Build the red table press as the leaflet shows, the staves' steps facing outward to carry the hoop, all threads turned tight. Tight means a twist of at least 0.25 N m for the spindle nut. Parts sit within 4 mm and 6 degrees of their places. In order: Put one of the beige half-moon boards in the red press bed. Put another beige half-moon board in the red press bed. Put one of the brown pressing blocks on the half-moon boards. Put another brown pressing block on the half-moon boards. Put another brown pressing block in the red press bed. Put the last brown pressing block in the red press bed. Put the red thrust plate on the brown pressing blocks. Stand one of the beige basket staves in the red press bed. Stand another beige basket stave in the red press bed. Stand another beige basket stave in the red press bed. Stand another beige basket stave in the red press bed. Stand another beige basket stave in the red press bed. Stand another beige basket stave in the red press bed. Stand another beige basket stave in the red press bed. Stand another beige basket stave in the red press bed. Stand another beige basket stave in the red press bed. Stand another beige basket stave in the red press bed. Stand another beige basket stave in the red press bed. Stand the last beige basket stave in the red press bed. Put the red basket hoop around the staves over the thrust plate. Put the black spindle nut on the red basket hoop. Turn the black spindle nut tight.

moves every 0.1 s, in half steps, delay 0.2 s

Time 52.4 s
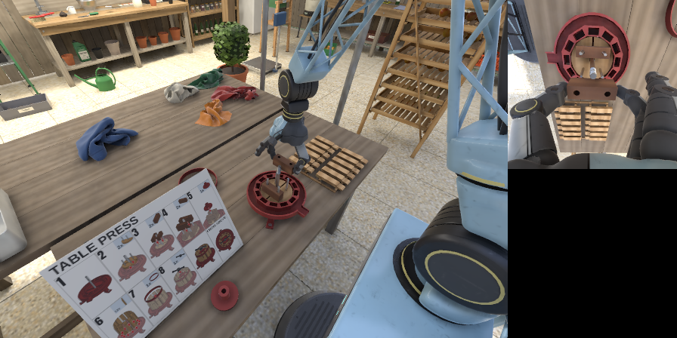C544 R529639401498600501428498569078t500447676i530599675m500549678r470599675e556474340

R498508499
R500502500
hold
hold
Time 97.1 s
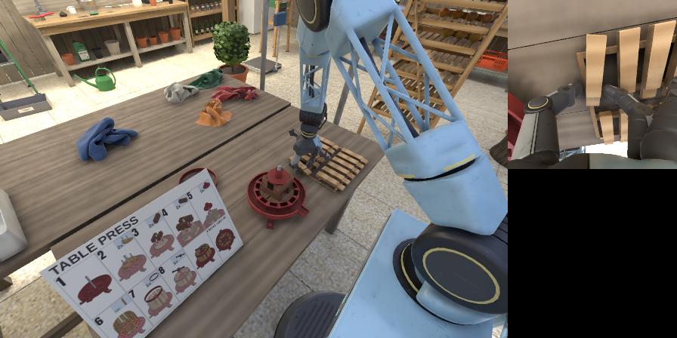C544 R557677440504600503583496556036t500469676i530625657m500529678r470623658e535511379

Rt500505500m500496500r500502498
Rt500506500m500495500
Rt500506500m500495500
Rt500506500m500495500r500502498
Rt500502499i500499501m500498499
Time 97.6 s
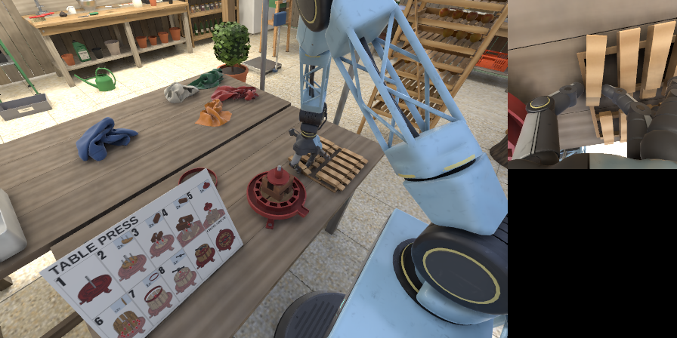C544 R557677440504600503583496556027t500474676i530625657m500524678r470622659e535511379

Rt500502499i500498502m500498499r500501499
R501490503503498502500t500501499i500497503
R503472506512498507500i500497503r500501499
R502452513518498513500
R496440516521498516500
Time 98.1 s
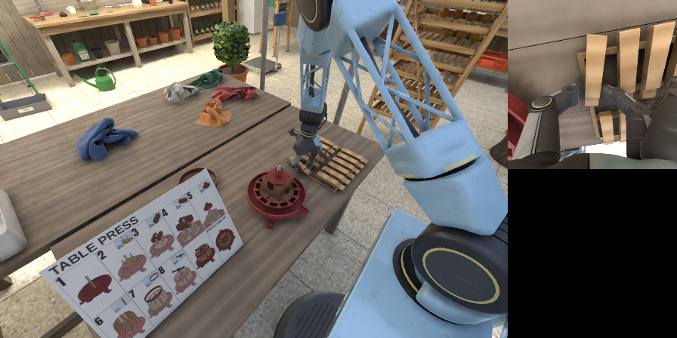C544 R557676441502600505582495557025t500476676i530623659m500523678r470621660e539507378

R488438521521498516500
R485442523520500514500i500501499r500502498
R485452523513500510500
R486462520506500506500
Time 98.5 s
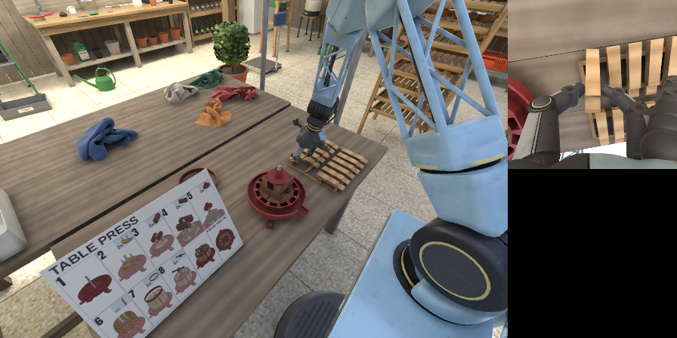C544 R555663445492598520582495557025t500475676i530621660m500523678r470620661e557494373

R484464512i500499501
R482456499
R470452483497504498500
R457456467491508495500i500500499e441480442
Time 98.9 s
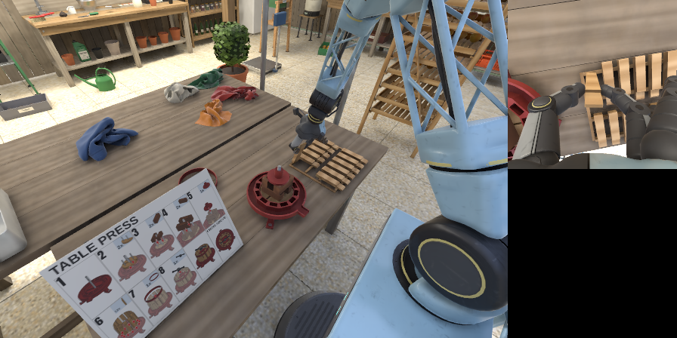C544 R551653448488596525582496557025t500475676i530622660m500523678r470619662e557490367

R443460459491510492500e447482443
R443464454489514491500e451486445
R443468450484518491500i500500501e452492447
R442470444478522490500e458494453
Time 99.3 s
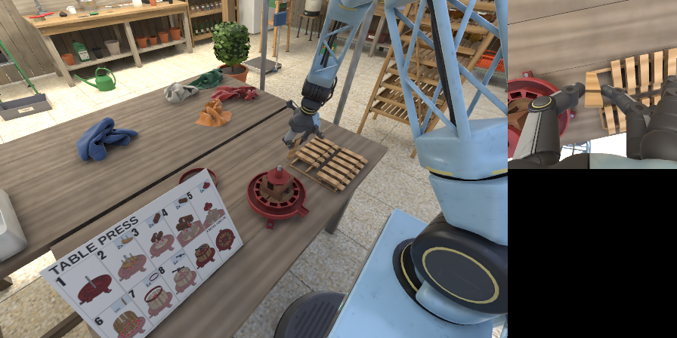C544 R542645441493598520586496552025t500475676i530621660m500523678r470619662e546485355

R440470439476522489500e465496460
R433466428478522490500e464494454
R429470423482520492500e465494453
R437488432485512494500i500501499e469500464
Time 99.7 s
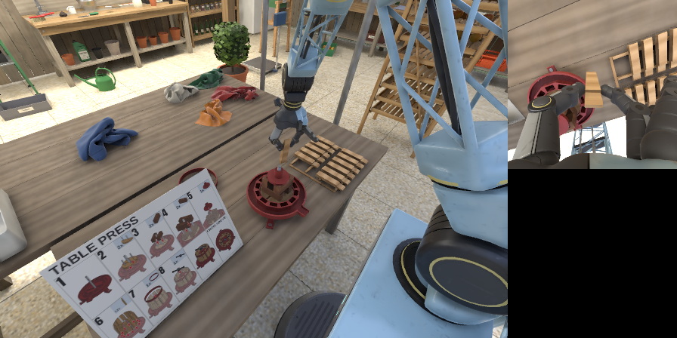C544 R530638428502600506592496538025t500475676i530621661m500523678r470619662e538483344

R457506455490506497500
R478520478
R492522493i500499500
R500516500
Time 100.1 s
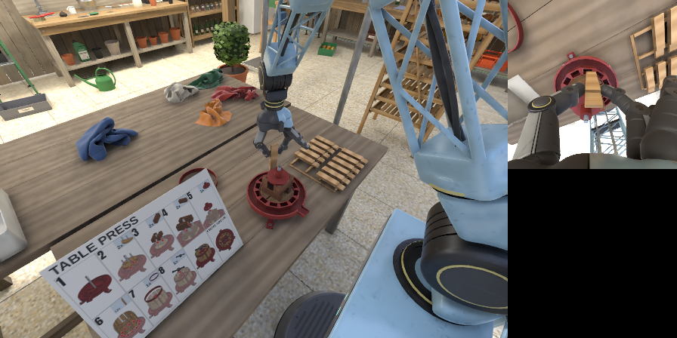C544 R518636415506600497595496530025t500475676i530621660m500523678r470619662e533484339

R502508501
hold
hold
hold
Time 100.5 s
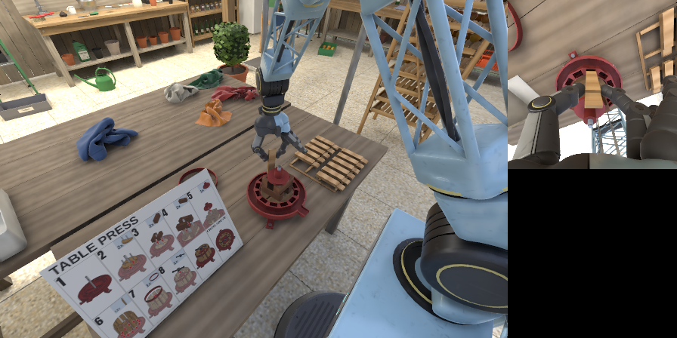C544 R518639415506600496595496530025t500475676i530620661m500523678r470619662e532485341

Rt500504499i500499501m500494498r500503498
Rt500506498i500496503m500491497r500499501
Ri500493505r500495504
Ri500492506r500492506
Ri500492505r500492506
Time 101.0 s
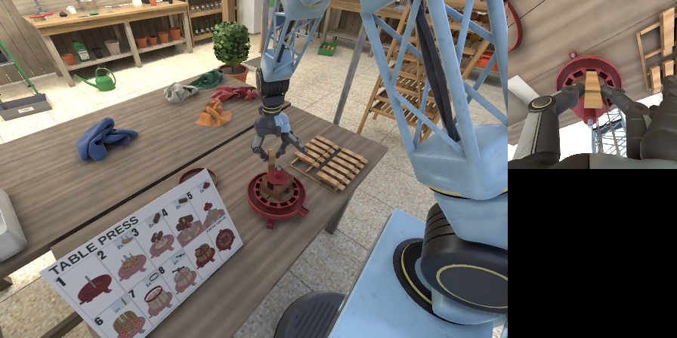C544 R518639415505600496595496530023t500476676i530616663m500522677r470618663e532485341

Ri500492505r500494504
R501500498502500501500i500492505r500495503
R502502497503502502500
R503504495505502503500i500494504r500495503
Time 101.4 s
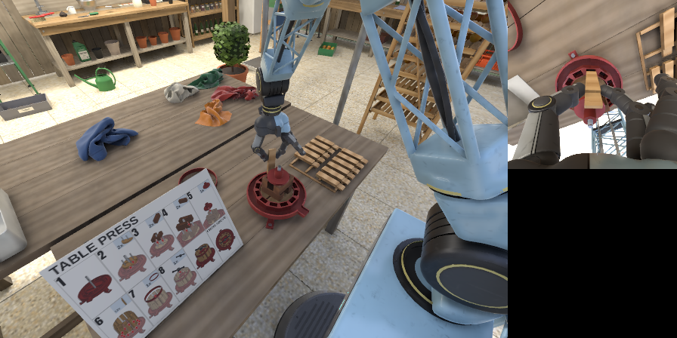C544 R518639415505600496595496530023t500476676i530608669m500522677r470610669e532485341

R501504494505500503500i500493504r500494503
R499502497503500502500i500493504r500494503
R501502498503500502500i500493503r500495502
Rr500495502
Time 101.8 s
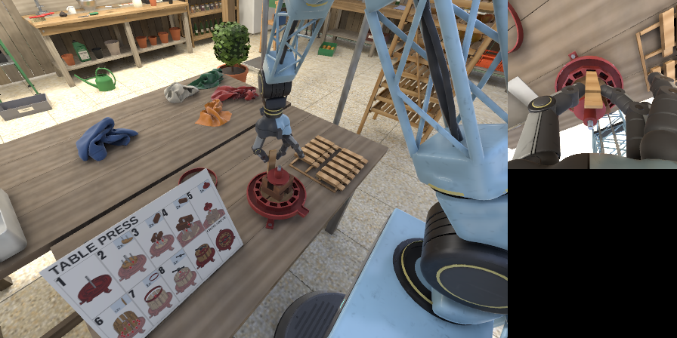C544 R518640414503600500595497530023t500476676i530600674m500522677r470603673e533484339

R501502498r500495502
R500504500r500495502
R500506500
R500506500
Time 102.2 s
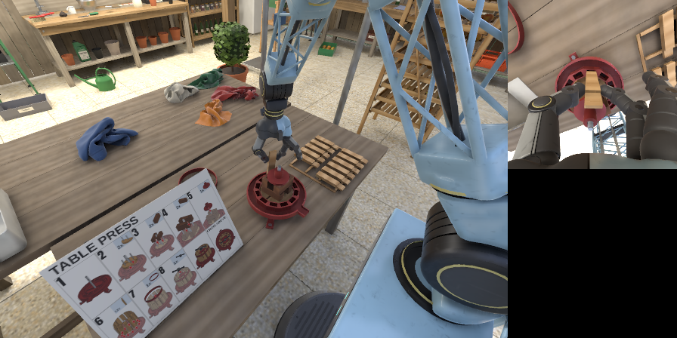C544 R518640414503600501596497529023t500476676i530594676m500522677r470597675e533484339

R500508500
R500514500
R500520500
R500522500
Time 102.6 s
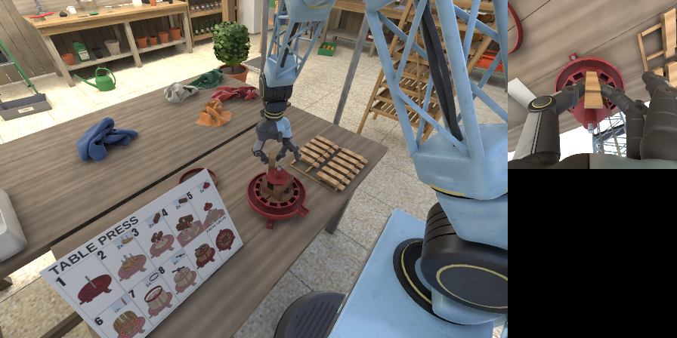C544 R518642414503600501596497530023t500476676i530594676m500522677r470594676e533485341

R500518500
R500514500
R500510500
hold
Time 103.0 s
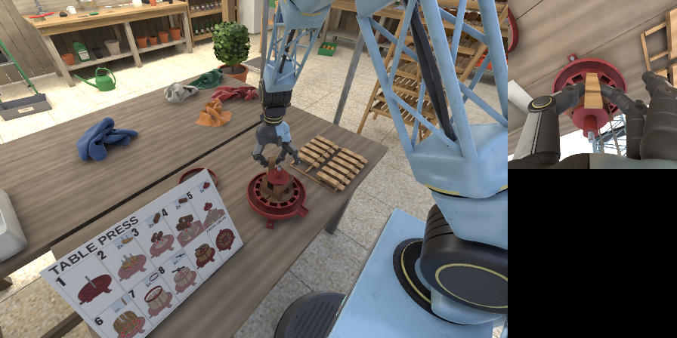C544 R518647414503600501596497529023t500476676i530594676m500522677r470594676e531487343

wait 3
Rt500503499m500496499
R500498500t500499500m500499500
Rm500501500
Rt500499500
Rt500499500m500501500
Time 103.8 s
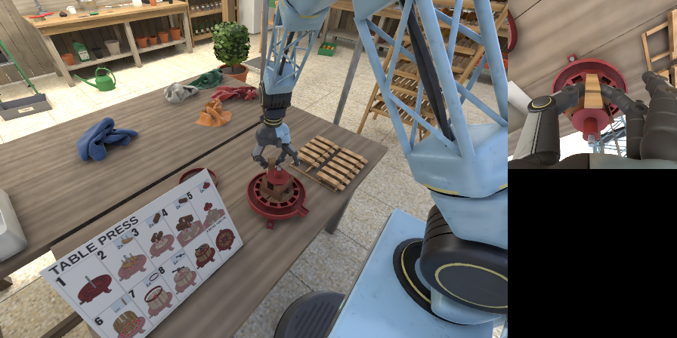C544 R518647414503600501596497529025t500475676i530594676m500524678r470594676e531487343

R500498500t500498500i500502499m500501500r500502499
R500490500t500495500m500504500
R500480500t500496500
R500462500t500497500i500513494r500513493
R500452500t500498500i500520489r500517491
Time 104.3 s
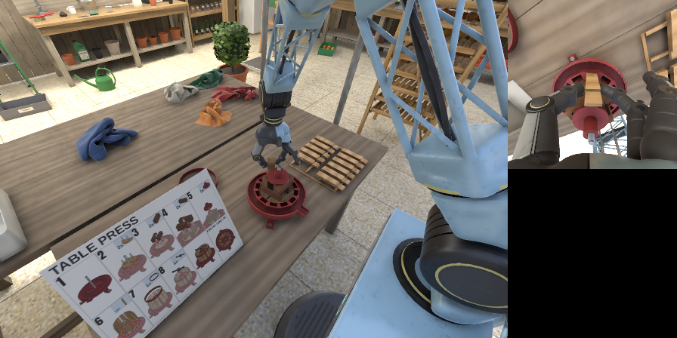C544 R518645414503600501596497529032t500471676i530596675m500527678r470596675e532486342

R501466498r500516490
Ri500516489r500514490
Ri500511491r500512491
Ri500508493r500508494
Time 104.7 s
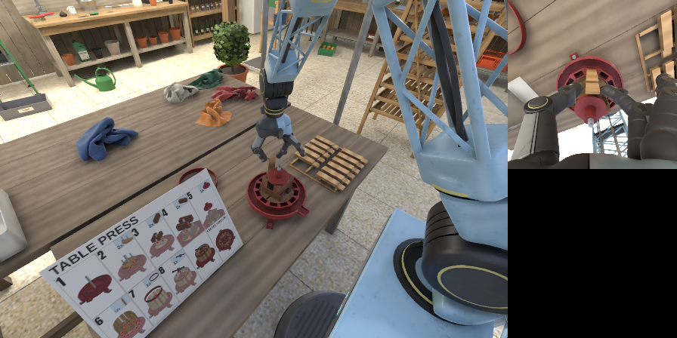C544 R518638414503600501596497529035t500470676i530616664m500528678r470614665e534483338

R501500503r500506496
R495498518
R487494539i500501499
R479488573500498500500
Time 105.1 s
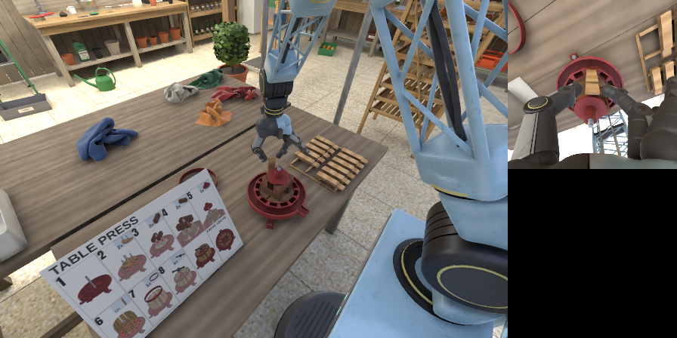C544 R517638416503600501596497529035t500470676i530624657m500528678r470624657e534483339

R475486601
R483490612
R502498607
R542510581
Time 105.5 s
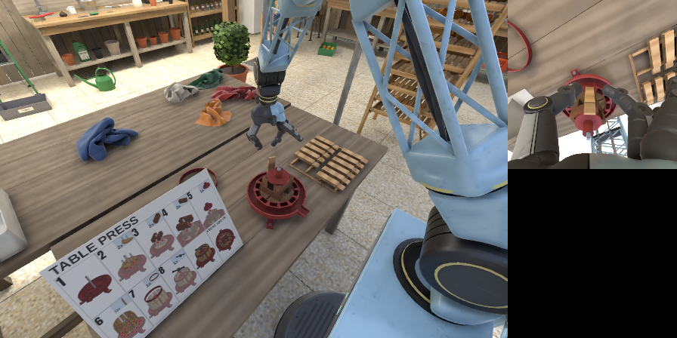C544 R513636435503600501595497530035t500470676i530624657m500528678r470625657e530491349

R578526553
R604536527
R618542511502498501500
R620548508501490498500
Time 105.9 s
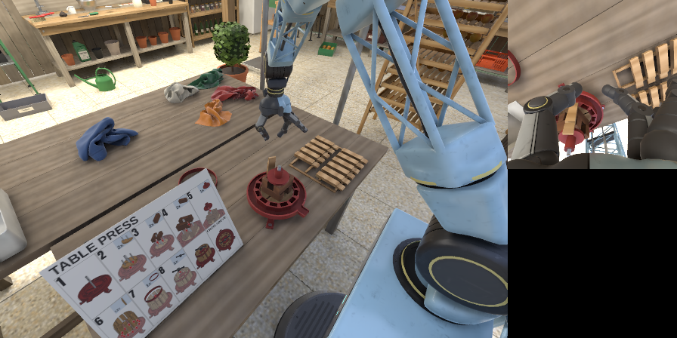C544 R531642448503600501595497531035t500470676i530624657m500528678r470625657e534496361

R618552511501482498500
R611560510501472498500
R607566505501468498500
R585572500501472498500
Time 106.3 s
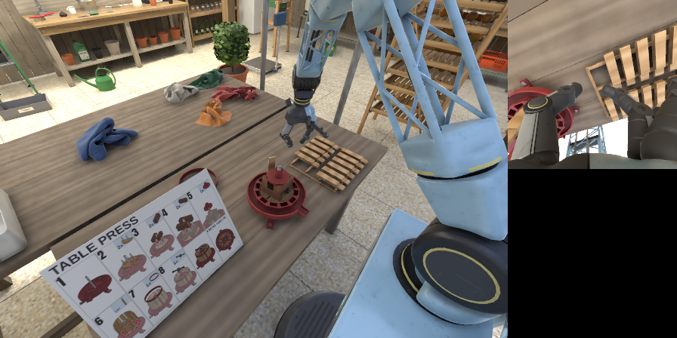C544 R553653450503600501590497543035t500470676i530624657m500528678r470625657e546498372

R557572497501482498500
R529556498501492498500
R508536498
R501518498
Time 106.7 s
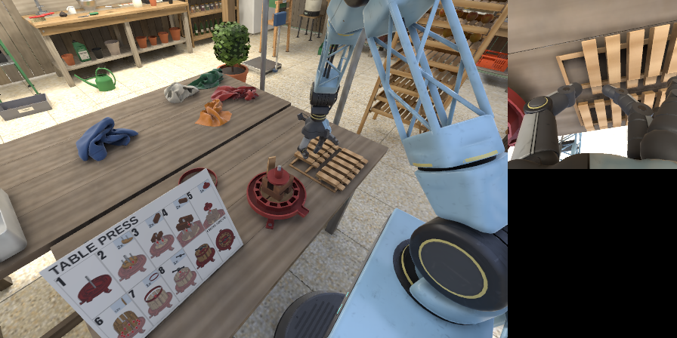C544 R567668450504600502583496556035t500470676i530624657m500528678r470625657e554504382

R498506499
hold
R500500500
R500500500
hold
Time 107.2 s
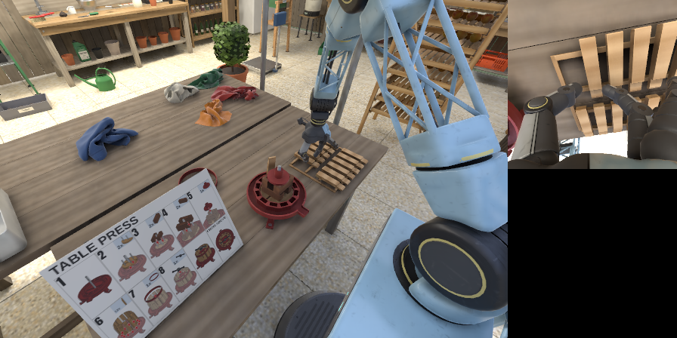C544 R567670450504600502583495556035t500470676i530624657m500528678r470625657e554505384

R500502500
R500512500
R500522500
R500522500
R501514498
